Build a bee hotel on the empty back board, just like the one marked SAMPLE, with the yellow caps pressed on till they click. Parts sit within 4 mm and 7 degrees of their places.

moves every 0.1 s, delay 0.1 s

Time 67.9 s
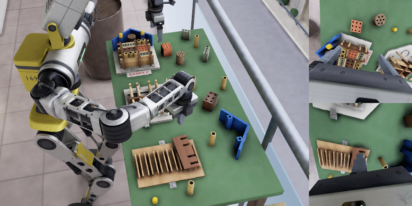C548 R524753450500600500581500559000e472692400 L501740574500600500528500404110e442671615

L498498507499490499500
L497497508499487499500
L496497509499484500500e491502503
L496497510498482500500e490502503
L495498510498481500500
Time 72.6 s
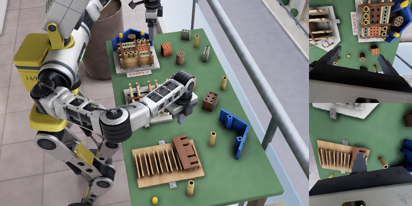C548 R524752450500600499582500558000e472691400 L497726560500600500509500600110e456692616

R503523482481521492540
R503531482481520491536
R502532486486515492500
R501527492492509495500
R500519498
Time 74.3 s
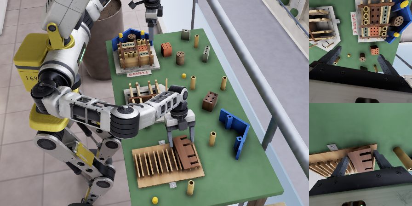C548 R525774442509594466596500527076e478698408 L497726560500600500509500600110e456692616

R500500500500499500460
R500500499500499500460
R500500499500500500460
R500500500501500500490
R500500500500500500490
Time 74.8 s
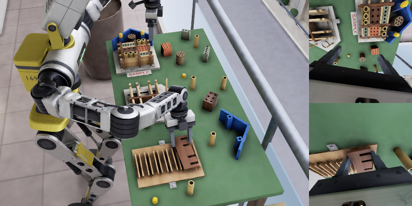C548 R526775442509594467596500527059e478698408 L497726560500600500509500600110e456692616

R500500500500500501490
hold
hold
hold
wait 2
R500490500
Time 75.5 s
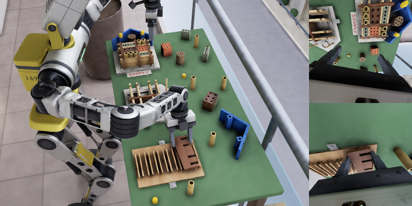C548 R526775441509594467596501527059e478698408 L497726560500600500509500600110e456692616

R499480502501502500500
R496474509507509499500
R493474518514516499500
R490478524520522501500
R489482528522526503500
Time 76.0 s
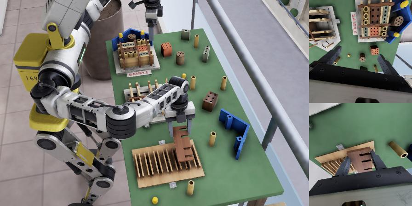C548 R523763447505598480599497510059e476694405 L497726560500600500509500600110e456692616

R488483530522528505500
R488483530522529508500
R488482530521528510500e494502491
R488481529521528512500
R488480530520527515500
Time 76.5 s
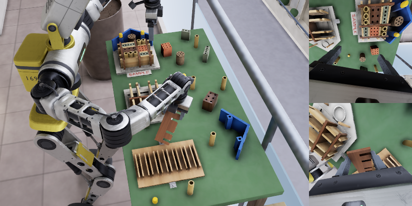C548 R516753464492597523589517459059e472695399 L497726560500600500509500600110e456692616

R488481529519526517500 L500499498500500500491
R488481529518525519500 L499496489497500500500
R488479529518523521500 L498491475493500501479
R489479529517522523500 L497486457488500501500
R489479528516520525500 L495481443484500501478e519487484
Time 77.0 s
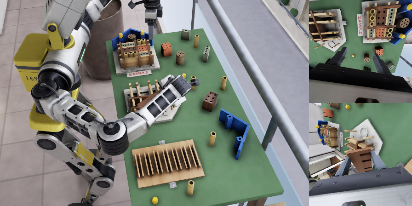C548 R510743478481579558553558438059e470700395 L497724555499600495509505599080e459691615

R489479526516518526500 L494478436483500502500e521486482
R490481523514515524500 L494477435482500502480e522488479
R493486517510510518500 L495480436482500502500e521491479
R495491511506506512500 L495486439483500502491
R498496505503503506500 L495498446487500501500
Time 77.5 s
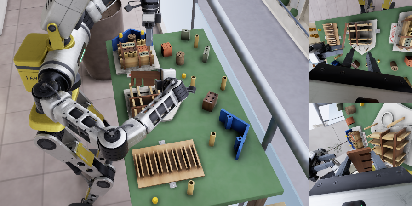C548 R505732492474549583499586449059e469706394 L494712518496592461509539592028e470685604

L496509456491500501500
L497515471494500500500
L498517484
L500511494
hold
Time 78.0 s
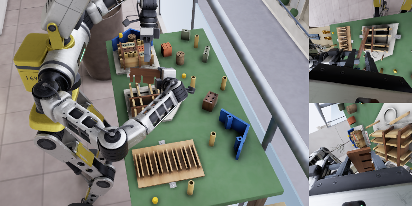C548 R504732493474547584495587450059e469707394 L492718500496587451508550586028e478686596

L500500500
hold
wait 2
L499506499499501498500
L498512497498501496500
L498516495498501496500
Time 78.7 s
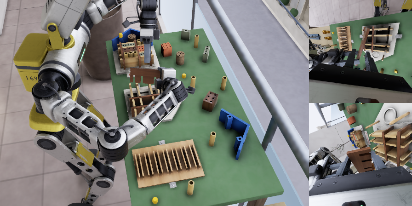C548 R504732493474547584495587450059e469707394 L492719500497586450509550586028e478687596

L499518493498501497500
L499518491
L499517490
L500514491
L500512493
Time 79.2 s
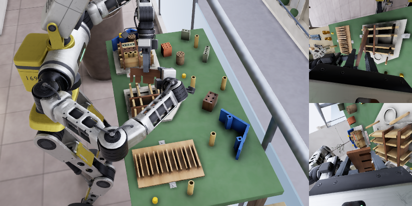C548 R504732493474547584495587450059e469707394 L492728496500585448513552585028e480691595

L500507496
hold
hold
L500500500500500500472
hold
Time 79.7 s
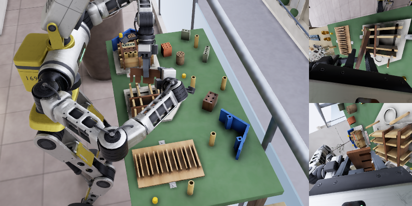C548 R504732493474547584495587450059e469707394 L492731494500585448513552585028e482692593

hold
L500499500
R500499500502500499500
hold
hold
L500500500499500500500
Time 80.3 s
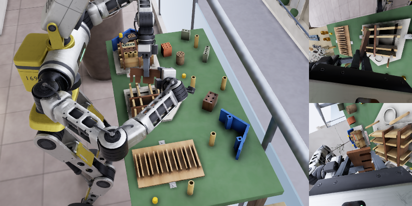C548 R504732493474547584495586450059e469707394 L492731494500586449513551585007e482691593

hold
R500500500500500500517
hold
hold
hold
R500499498501500500500
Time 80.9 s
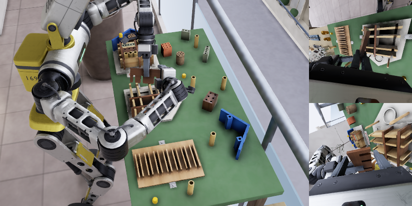C548 R504732493474547584496586450076e469707394 L492731494500585448513552585007e482692593

R502495492
R505492483
R506490473498500499500
R505490464495500499500
R502495454489500497500
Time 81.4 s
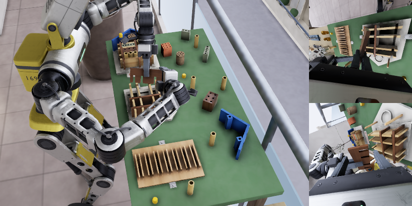C548 R506729486474548584496586450076e467705391 L492731494500585448513552585007e482692593

R498502446483499495500e480478482
R494509440478499494500 Le499496500
R492513436474500492500 L500499500
R491515434473500492500
R491515434473500492500
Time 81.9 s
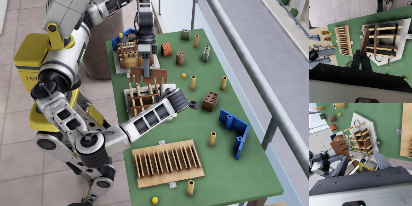C548 R505730455481575563504565424076e455696381 L492731494500585448513552585007e481691593

R491514433473500492500
R491514433473499492500
R492512436474499493500
R493510442476500494500
R495507458482500495500
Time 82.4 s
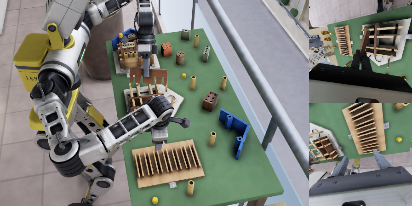C548 R500738419494598519511519402076e441693373 L492731494500585448513552585007e481691593

R496505474489500497500
R498503488494500499500
R500501496
hold
hold
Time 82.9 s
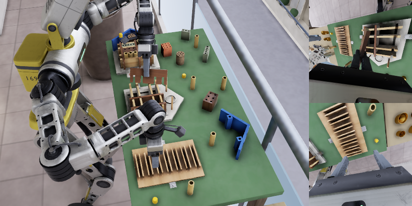C548 R499740405500600500511500401076e436694371 L492731494500585448513552585007e481691593

L499495504503499501500
L497494509508496502500
L493512520517490504500
L489533531525486505500
L488539534527485504500
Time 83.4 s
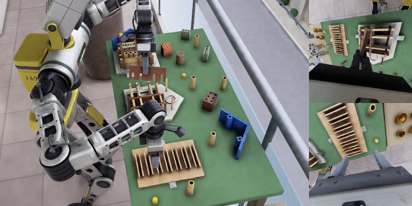C548 R499740405500600500511500401076e436694371 L491731497500590456508544589007e482687592

L489536531525486503500
L493527521518490501500
L496519512510494500500
L497514507505497500500
L499510503502499500500
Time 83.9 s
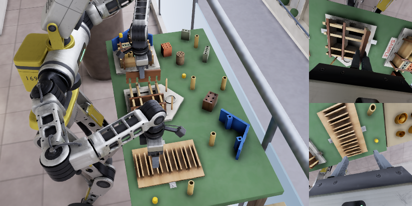C548 R499740405500600500511500401076e436694371 L485750512501600497482503598007e485685585

L500506501501499500500
hold
L500501500
hold
hold
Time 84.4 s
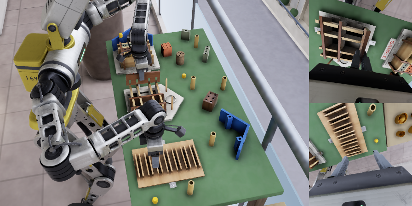C548 R499740405500600500511500401076e436694371 L485753513501600500480500598007e486686584

hold
hold
L500500501501500498500
L500500501502500495500
hold
hold
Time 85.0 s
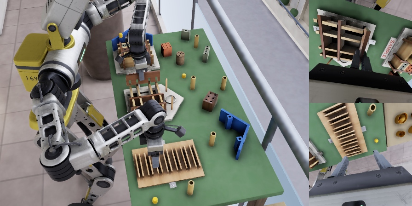C548 R499740405500600500511500401076e436694371 L485753513505600501480500598007e486686584

hold
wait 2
L500506500
L500513500e502503498
L500519500
L500523500
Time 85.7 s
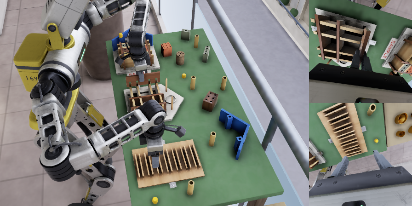C548 R499740405500600500511500401076e436694371 L485756513505600501480500598007e486686583

L500523500
L500520500
L500515500
L500511500
L500506500
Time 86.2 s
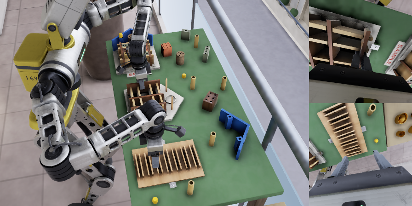C548 R499740405500600500511500401076e436694371 L485767513505600502480499598007e488692581

hold
hold
hold
L500501500
L500503500500500500510
hold
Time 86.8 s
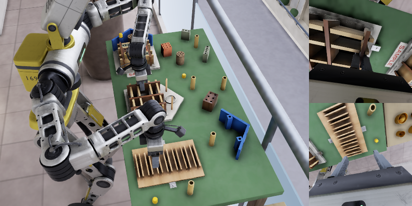C548 R499740405500600500511500401076e436694371 L485769513505600501480500598007e489693581

hold
hold
L500498500
L500489500
L500478500
L501462502
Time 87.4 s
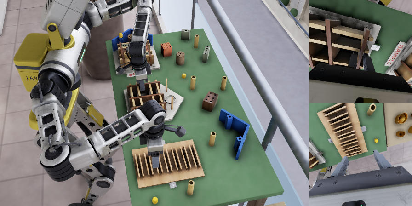C548 R499740405500600500511500401076e436694371 L485767513505600501480500598017e488693582

L503451507500500500506e487473513
L510458525500499500500
L517474543500498501507
L521491553500497502500
L523502556500497501508
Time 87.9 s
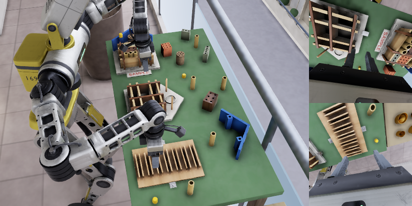C548 R499740405500600500511500401076e436694371 L490747527504600501478500598030e479684595

L523507556500497501500
L523508556500497501506e465514532
L523508557501497501500
L523508557501497501507
L523508556500497501500
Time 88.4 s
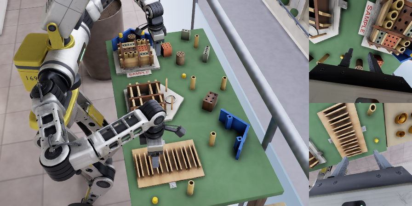C548 R499740405500600500511500401076e436694371 L503750558502600500473500596051e459693614

L523508556500498501506
L521511552501498501500
L518514545501498500500
L511515527
L504514510500499500500
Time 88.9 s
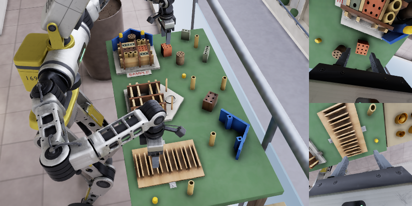C548 R499740405500600500511500401076e436694371 L513756586500600500469500595057e450698620

L502509502
L501505500
hold
hold
hold
hold
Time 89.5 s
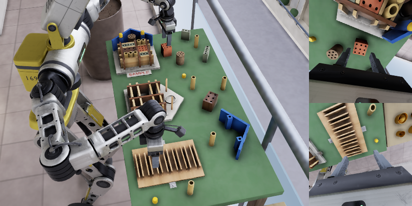C548 R499740405500600500511500401076e436694371 L514760587500600500468500595057e450700620

hold
L500509499
L500518499500501500500
L499518500e501499499
L500514500
L500507499
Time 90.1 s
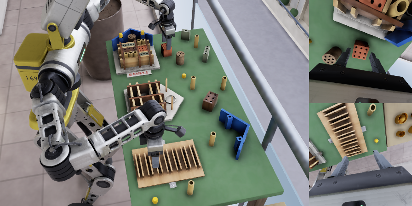C548 R499740405500600500511500401076e436694371 L514766587500600500469500595057e451700620

hold
hold
L500500500500500500460
L500500500500500500460
L500500500500500500460
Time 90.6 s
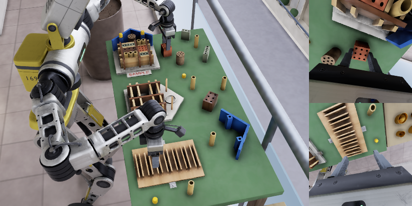C548 R499740405500600500511500401076e436694371 L514768586500600500469500595044e451700620

L500500500500500500490
L500500500500500500490
L500500500500500500490
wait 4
L500490500
L500479499
L499465492
L496455482
L492462466501501500500
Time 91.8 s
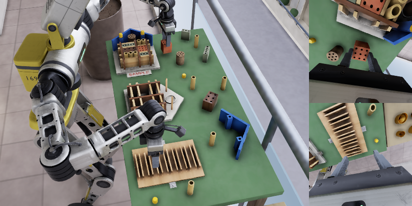C548 R499740405500600500511500401076e436694371 L514759585500600500469500595044e450698620

L489475452500502500500
L487485445500502500500
L487490444500502500500e526484482
L487493443499502500500
L487493442499502500500
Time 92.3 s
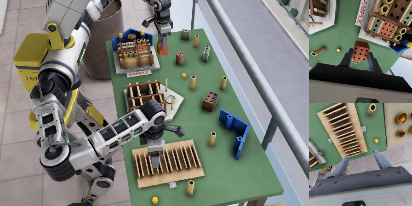C548 R499740405500600500511500401076e436694371 L508746563501600501472500596044e460692614

L486493443500502501500
L486493443500502500500
L486494442499502500500e529484462
L487493443499502500500e527484457
L487493443499502500500e525486453
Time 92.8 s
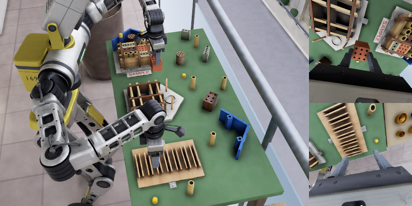C548 R499740405500600500511500401076e436694371 L501742531501600501475499597044e478684596

L487493443499502500500e522488450
L487495444500502500500e518490449
L488498447500502500500e514494450
L490509458e510501459
L493519471499501500500e508508471
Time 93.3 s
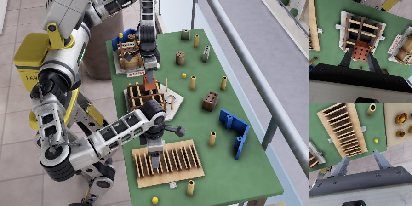C548 R499740405499600500511500401076e436694371 L493739496500600501480499598044e489677568

L497520485e505508485
L500515496
L500509501
L500504501
hold
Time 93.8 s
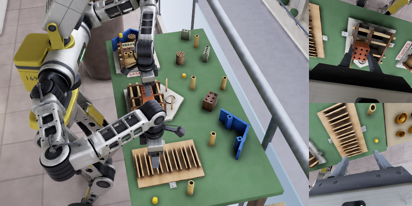C548 R499740405500600500511500401076e436694371 L491748488500600500480500598044e492681559

hold
hold
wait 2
L500503500
L500507500
L499511500
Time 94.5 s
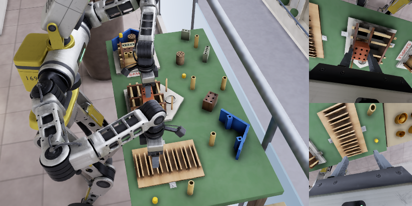C548 R499740405500600500511500401076e436694371 L491749488500600500480500598044e492681559

L499513500
L500518500
L500522500
L500519499
L500512500
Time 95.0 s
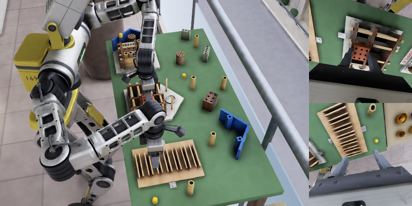C548 R499740405500600500511500401076e436694371 L491759488500600500480500598044e493686558

L500506500
hold
hold
hold
L500499500500500500510
L500499500500500500509
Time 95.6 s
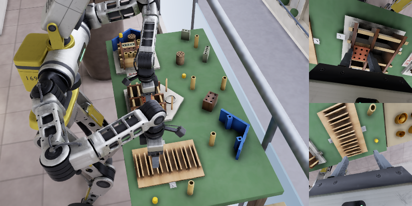C548 R499740405500600500511500401076e436694371 L491762488500600500480500598044e494688558

hold
hold
L500496501
L501487501
L511482507500500500497
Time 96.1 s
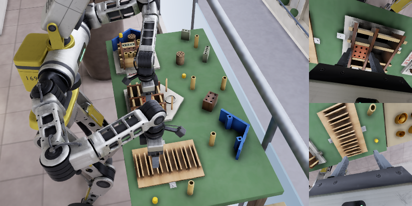C548 R499740405500600500511500401076e436694371 L491760489500600500480500598053e494687558

L528484518
L541489527500500500496
L546493531
L547496532500500500496
L548498533
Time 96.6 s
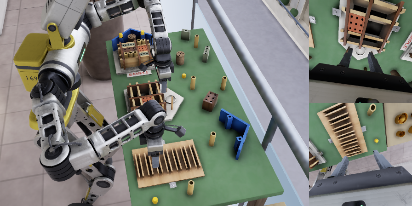C548 R499740405500600500511500401076e436694371 L510753501500600500481500598042e492686569

L548498533500500500497
L548497532
L546498530501500499497
L543500528
L532505521
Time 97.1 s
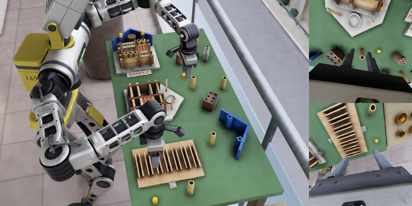C548 R499740405500600500511500401076e436694371 L536752519500600500480500598036e491690575

L517510511
L506510503
L501505500
hold
hold
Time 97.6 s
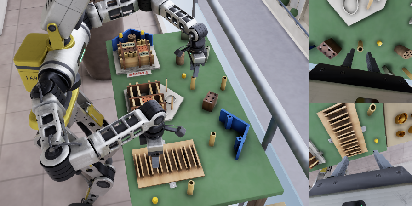C548 R499740405500600500511500401076e436694371 L543755523500600500481500598036e492693573

L500500500
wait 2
L500511499
L500521499
L499523500e501506499
L500517500
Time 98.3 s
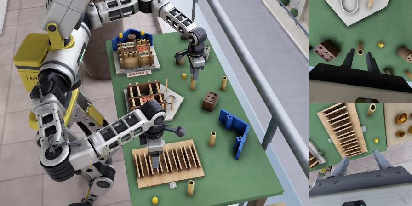C548 R499740405500600500511500401076e436694371 L543761523500600500480500598036e492695573

L500509499
hold
hold
L500500500499500500464
hold
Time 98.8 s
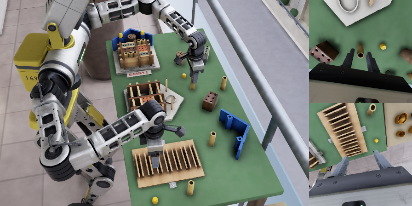C548 R499740405500600500511500401076e436694371 L543765523500600500481500598035e492696573

hold
hold
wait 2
L498489499
L494477496
L480471486
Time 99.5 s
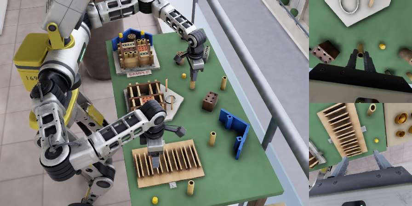C548 R499740405499600500511500401076e436694371 L542762523501600499480501598020e492695573

L465470475
L455472468
L452474465
L451475464
L451477465
